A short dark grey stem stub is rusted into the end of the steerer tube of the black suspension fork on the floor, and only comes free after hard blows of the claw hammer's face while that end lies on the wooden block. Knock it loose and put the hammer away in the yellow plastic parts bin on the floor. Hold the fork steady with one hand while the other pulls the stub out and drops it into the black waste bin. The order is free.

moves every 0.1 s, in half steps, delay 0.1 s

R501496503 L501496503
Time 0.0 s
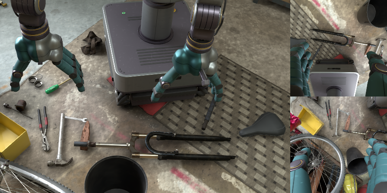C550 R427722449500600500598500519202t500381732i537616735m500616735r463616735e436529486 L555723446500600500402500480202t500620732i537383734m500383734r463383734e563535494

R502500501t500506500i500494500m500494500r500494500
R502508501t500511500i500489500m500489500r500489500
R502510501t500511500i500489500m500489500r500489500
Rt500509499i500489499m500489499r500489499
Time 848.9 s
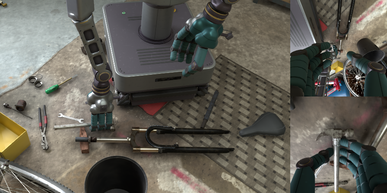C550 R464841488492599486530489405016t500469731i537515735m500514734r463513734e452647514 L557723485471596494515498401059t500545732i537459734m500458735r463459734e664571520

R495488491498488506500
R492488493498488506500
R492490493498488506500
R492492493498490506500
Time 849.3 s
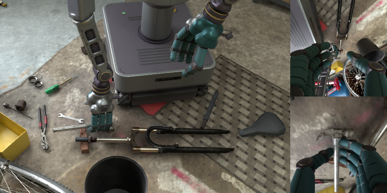C550 R462840486490598484538489408016t500469731i537515735m500514734r463513734e453646512 L557723485471596494515498401059t500545732i537459734m500458735r463459734e664571520

R493492491498492504500
R493492491
R497494492
R499494497
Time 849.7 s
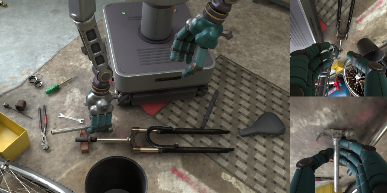C550 R461840484488598482542489410016t500469731i537515735m500514734r463513734e454646512 L557723485471596494515498401059t500545732i537459734m500458735r463459734e664571520

hold
hold
hold
R500496500
R500498500
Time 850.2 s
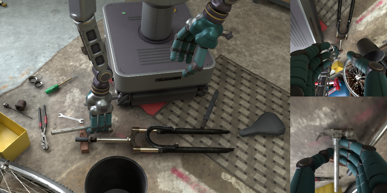C550 R461841484488598482542489410016t500469731i537515735m500514734r463513734e454646512 L557723485471596494515498401059t500545732i537459734m500458735r463459734e664571520

R500500500
R499498502
R501498503
R501500503
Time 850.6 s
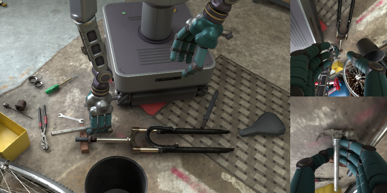C550 R461842484488598482542489410016t500470731i537515735m500514734r463513734e455647512 L557723485471596494515498401059t500545732i537459734m500458735r463459734e664571520

hold
R500498500
hold
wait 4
R500492500500500500500
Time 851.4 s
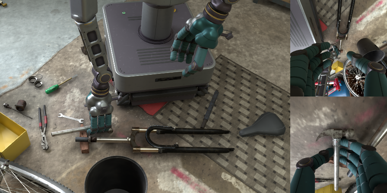C550 R461842484488598483542489410016t500470731i537515735m500514734r463513734e456647513 L557723485471596494515498401059t500545732i537459734m500458735r463459734e664571520

hold
R500494500
hold
hold
